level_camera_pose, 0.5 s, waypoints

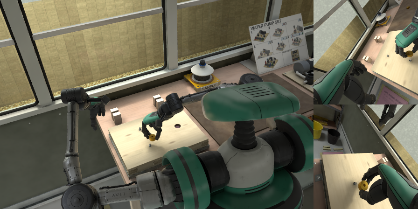R -65 850 895, 2 100 0, -89 2 45, 22, tips 15 27 124, 24 65 126, 6 64 125, -10 43 56, -22 42 50. L -272 722 864, 0 100 0, -16 0 -99, 70, tips 15 -4 124, 21 -89 126, 4 -90 125, -13 -90 122, -28 -92 108. Base. Camera 950, -3 60 80, 100 6 0
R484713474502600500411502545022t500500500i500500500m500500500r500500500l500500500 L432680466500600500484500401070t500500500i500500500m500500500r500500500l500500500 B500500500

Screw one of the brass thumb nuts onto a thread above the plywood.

R482712472501600500410501544007t502516496i499492497m500494498r500499500l501499501 L432680466500600500484500401071t500501499l500499499
